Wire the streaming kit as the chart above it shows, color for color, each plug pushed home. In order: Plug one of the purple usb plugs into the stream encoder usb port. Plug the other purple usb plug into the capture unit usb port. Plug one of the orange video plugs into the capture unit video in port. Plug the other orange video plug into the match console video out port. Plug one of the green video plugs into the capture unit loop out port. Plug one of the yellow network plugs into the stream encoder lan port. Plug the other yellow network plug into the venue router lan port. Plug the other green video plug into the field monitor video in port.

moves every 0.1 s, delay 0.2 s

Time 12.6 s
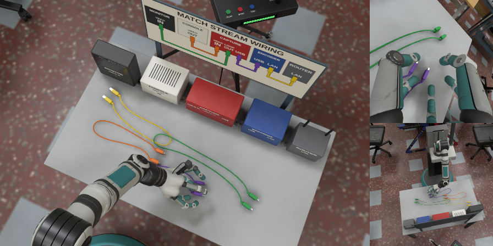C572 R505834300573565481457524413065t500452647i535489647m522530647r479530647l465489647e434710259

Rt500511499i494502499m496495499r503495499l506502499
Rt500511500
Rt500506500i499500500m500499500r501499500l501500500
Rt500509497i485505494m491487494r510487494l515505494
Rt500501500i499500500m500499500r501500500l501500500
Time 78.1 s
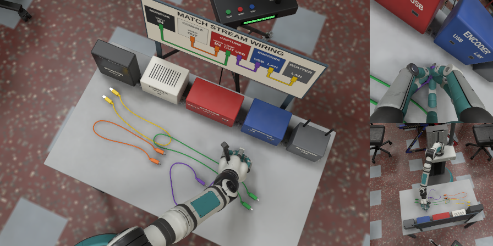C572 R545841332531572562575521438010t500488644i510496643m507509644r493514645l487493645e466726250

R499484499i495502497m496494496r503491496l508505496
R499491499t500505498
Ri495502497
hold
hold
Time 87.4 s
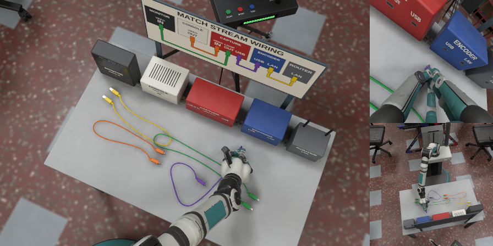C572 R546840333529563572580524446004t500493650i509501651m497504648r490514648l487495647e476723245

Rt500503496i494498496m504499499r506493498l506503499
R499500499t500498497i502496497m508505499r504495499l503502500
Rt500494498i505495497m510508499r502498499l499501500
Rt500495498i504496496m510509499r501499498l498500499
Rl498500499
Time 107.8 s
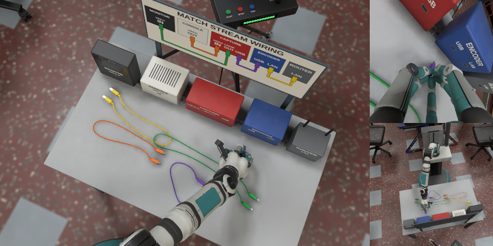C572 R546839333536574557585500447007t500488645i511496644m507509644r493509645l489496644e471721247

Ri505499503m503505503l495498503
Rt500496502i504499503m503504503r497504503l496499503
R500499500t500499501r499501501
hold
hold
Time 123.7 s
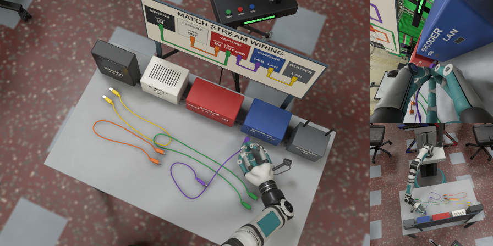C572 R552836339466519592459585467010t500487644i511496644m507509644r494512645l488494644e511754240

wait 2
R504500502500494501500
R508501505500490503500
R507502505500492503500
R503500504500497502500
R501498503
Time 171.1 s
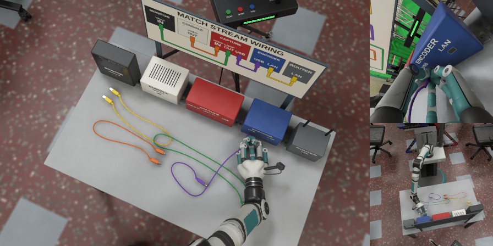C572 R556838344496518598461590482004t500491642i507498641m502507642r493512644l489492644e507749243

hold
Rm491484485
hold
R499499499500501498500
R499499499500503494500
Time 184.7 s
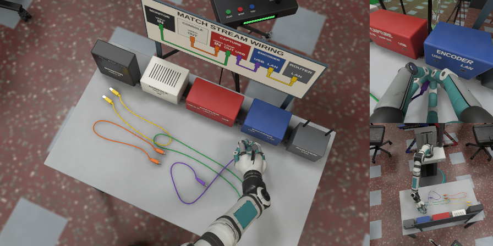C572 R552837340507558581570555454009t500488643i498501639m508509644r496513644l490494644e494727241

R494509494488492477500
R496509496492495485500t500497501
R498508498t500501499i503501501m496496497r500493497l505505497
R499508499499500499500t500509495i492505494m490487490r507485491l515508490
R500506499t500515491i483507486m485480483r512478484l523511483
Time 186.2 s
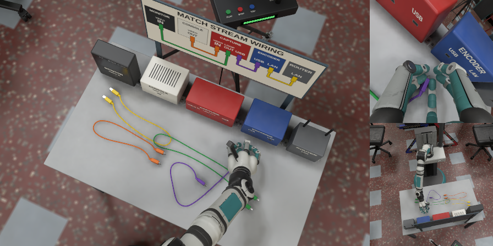C572 R550842339518567572587523457026t500478646i521496646m512516646r488518647l479494647e490725244

R497491489t500496500i503498500m502504500r499502499l499498500
R496492482i502498500r501501499
R497495485
Ri500499500
hold
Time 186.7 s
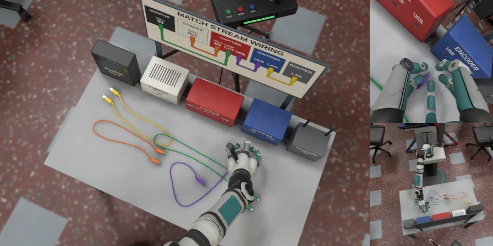C572 R549838334518567572587523457036t500473646i526493646m515521646r484521646l475492647e489721240

R499500500t500501500i499499500
hold
hold
R497501499502506500500
R494503499504511499500
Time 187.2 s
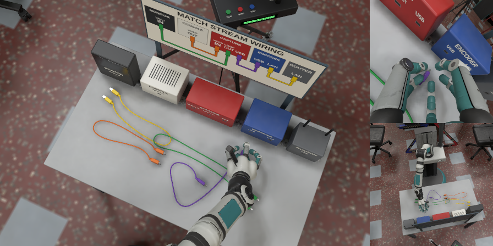C572 R549839334519567572587523456036t500474646i525492646m515521646r484521646l475492647e489721240

R494506498503509499500
R498508498501504499500l501500499
R500507499i499501500m499499500r501499500l503501499
R500505499t500504498i494502497m496494497r504495497l508502497
R500503499t500501500i499501500m499499500r501499500l501500500
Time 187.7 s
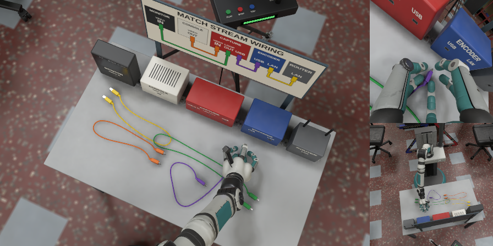C572 R547842333527564572582523448036t500474646i525492646m515521646r485521646l476492646e487721242

R500503499t500503501i497501501m498497501r502497501l502500501
R500503499t500501500i498501500m499498500r501498500l502501500
Rt500507497i489503495m494491495r506491495l510504495
Rt500513494i483506491m489485491r510486491l517506491
Rt500508497i489503495m493490495r506490495l511504495
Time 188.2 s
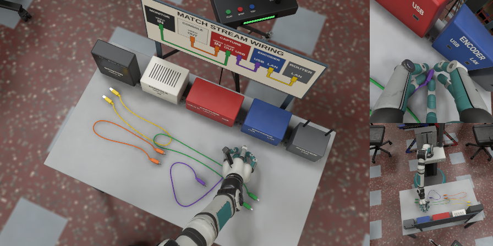C572 R547844333527564572582523448024t500479645i519494645m512516645r489516645l482493645e488722243

Rt500506497i492502496m495493496r504490495l509505495
Rt500504498i494502497m495494496r503490495l509507495
Rt500505498i494503497r504489495l510507494
hold
Rm495494495r504489494
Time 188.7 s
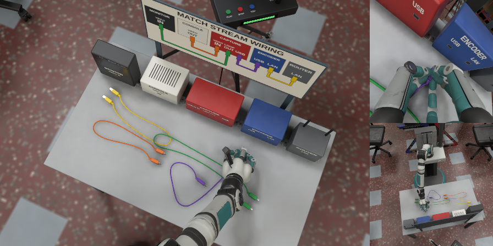C572 R547844333527564572582523448009t500487642i509496640m507509642r495513643l489493643e488723243

Rt500505498i494503497m494493496l510507494
hold
R500497499
R500491499t500506497i494503496m494492494r504488493l511508493
R499484499i493503496
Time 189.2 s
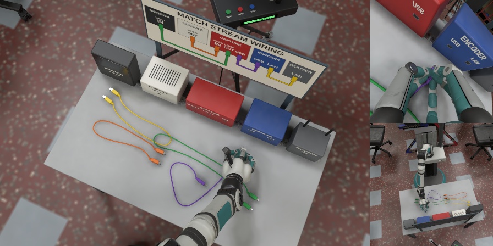C572 R547844333527564572582523448009t500487643i508497641m507508642r495513643l489493643e488722243

R499481499
R499483499
R500490499
hold
hold
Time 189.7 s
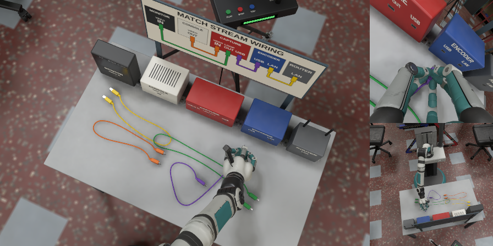C572 R547837333527564572582523448008t500487643i508497641m507508642r495513643l489493643e485718240

hold
R501490500508504510500t500508495i490504493m492489492r507485491l515509490
R502483501515508520500t500514491i483506486m487483485r511479484l522512483
R504483501518510526500t500515490i482507485m486482483r512478482l523512482
R505488501518510530500i482507486l523512482
R505494502517508532500
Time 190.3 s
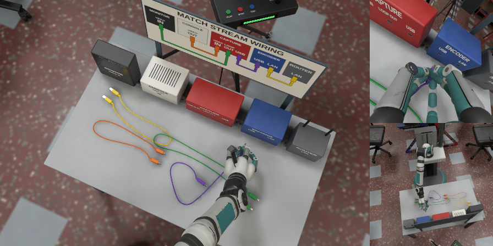C572 R548832334521559578572545447007t500488643i507497640m506508642r496512643l489493643e488718238

R505497503516506533500
R505499503514505534500
R505501504513504535500
R505504504512502535500
R506507505511500535500
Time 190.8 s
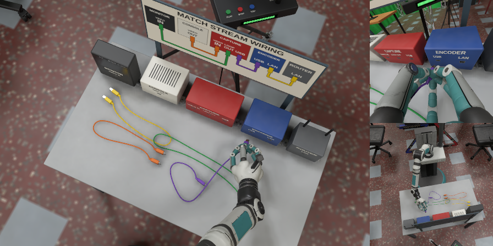C572 R550829336502541591523588459007t500489642i507497640m506508642r496512643l490493643e498728238

R507510506510498534500
R507513508509496532500
R506513509506496523500
R505511509504497513500
R502506505503498505500t500512492i485505489m488484486r510480485l520511484
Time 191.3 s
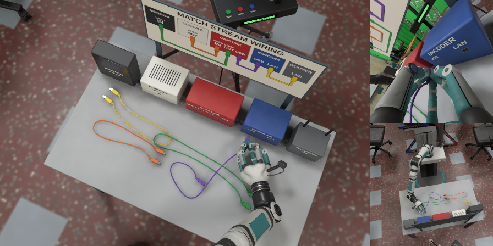C572 R553835340480519596467591475007t500489642i507497640m506508642r496512643l490493643e509749240

Rt500508495i490504493m491489491r507484490l515509489
hold
hold
R501499502499504499500t500510494i488504492m490487489r508482488l517510488
R502499503499506498500t500511493i487505491m489486488r509481486l519510487
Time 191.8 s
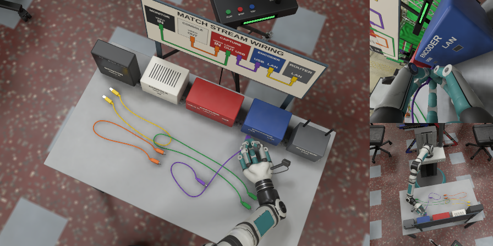C572 R554837342477515596461589477007t500488643i507497640m506508643r496512644l489493643e510754241

R501498504500505498500i487505490l519511486
R501499503501502499500m489485488
R501500504
R501500504
R500499504t500513492i485506489m488484486r510480485l521511484
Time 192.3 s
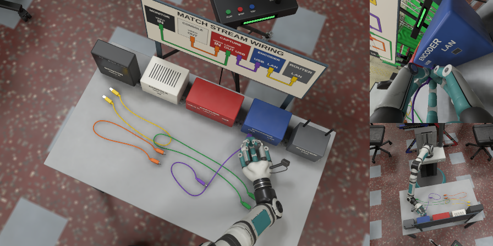C572 R555837344483515597462590479007t500488643i507497641m506508643r496512644l490493644e509753242

R501499505500500498500t500515490i482506486m486481483r512477482l524512481
R501499505501500497500t500517488i480507483m484479479r514475478l526513477
R500499504501500496500t500518487i479508482m484478478r515474476l528514476
R500499504
Ri479507482
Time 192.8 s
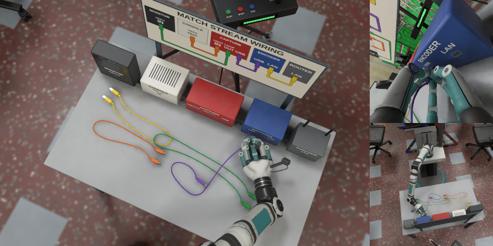C572 R556837345483515597464591480006t500489642i506498640m506508642r496512643l490493643e509754242

hold
hold
R500499503499504499500
R499499503498508498500
R499499503498510497500r514474477
R499500503498510496500
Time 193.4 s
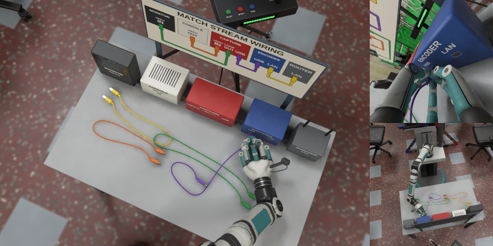C572 R556837345487516598465592480006t500490642i505498640m506508642r496512643l490493643e508751243

R500500503498510496500
R499500502498510497500l527514477
R500501502498510497500
R500501502498509497500
R500501502498506498500l527514476
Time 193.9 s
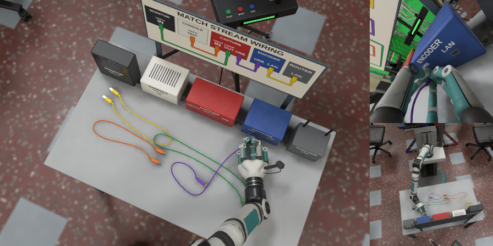C572 R556837345505519598467593483006t500489642i505498640m506507642r496512643l490493643e504745244

R500501502499503500500
hold
hold
R501500502501501498500
R501500502502501497500
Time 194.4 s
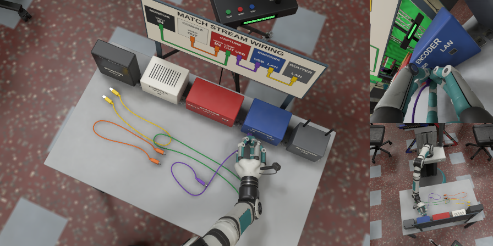C572 R556838345512520597468593484005t500489642i505498640m506507642r497512643l490492643e502743245

R501500502503500497500
R501500502503500497500
hold
hold
hold
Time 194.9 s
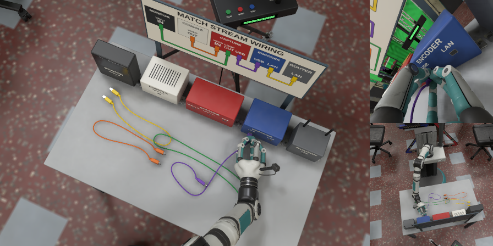C572 R556838345512516598472595488005t500489642i505498640m506507642r497512643l490492643e503745245

R501499502501500501500
R501499502503501501500
R501499502504501501500
R500498502503501501500
R501498502502500501500
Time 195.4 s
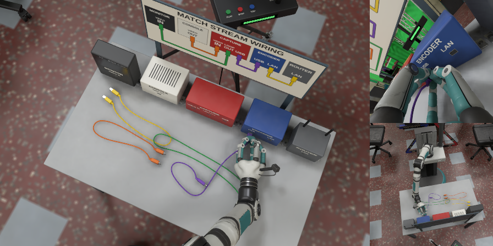C572 R556838345513513598471595491005t500489642i505498640m506507642r497512643l490493643e504746246

hold
hold
hold
R501497502500501502500
R501496502499501505500
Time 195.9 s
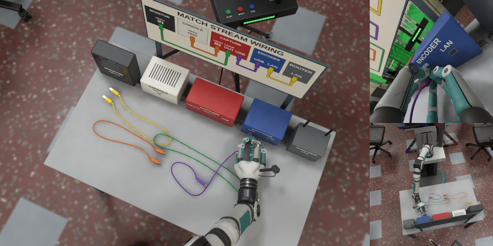C572 R556838345512511599470595493005t500489642i505498640m506507642r497512643l490493643e504747246

R500496502499501506500
R501496502499501506500
hold
R501497503
R501497503
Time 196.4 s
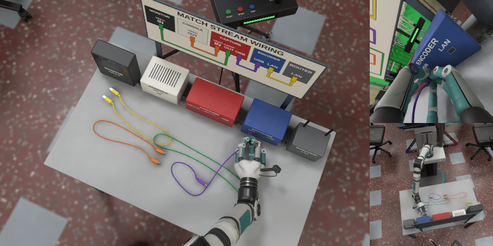C572 R556838345512515598461592491005t500489642i505498640m506507642r497512643l490493643e503745245

hold
hold
R502498504
hold
hold
R502499504
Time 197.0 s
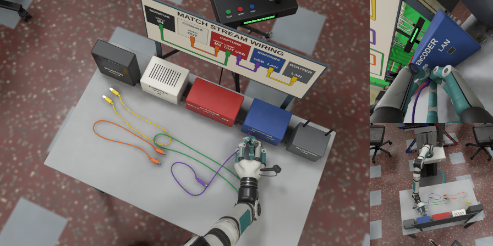C572 R556838345512515598461592491005t500489642i505498640m506507642r497512643l490493643e503745246

hold
hold
hold
R501499505499500499500
R500499505499500498500
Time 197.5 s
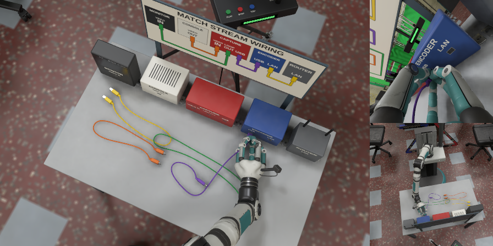C572 R556838345512515598461592491005t500489642i505498640m506507642r497512643l490493643e503746246

R500499505499500497500
R500499505499500497500
hold
hold
R500500505499500498500
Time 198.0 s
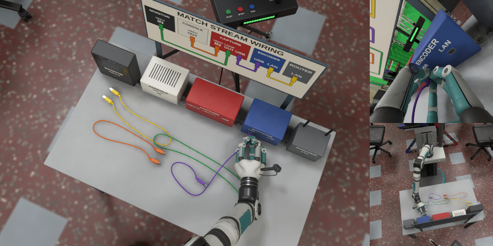C572 R556838345512516598464593489005t500489642i505498640m506507642r497512643l491493643e503745246

R500500505498500497500
R500501505498500497500
R499501505
R499501505499500498500
hold
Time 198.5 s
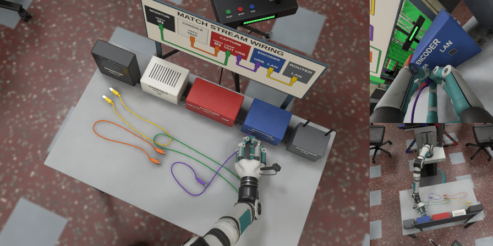C572 R556838345512517598467594488005t500489642i505498640m506507642r497512643l491492643e503745246

hold
R500501505501500500500
R500500505503500499500
R501500505503500499500
R501500505503500499500
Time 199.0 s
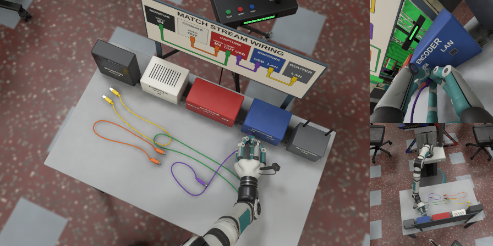C572 R556838345512516598468594489005t500489642i505498640m506507642r497512643l491492643e503745246

hold
hold
R501499506
hold
hold
R501499505499501501500
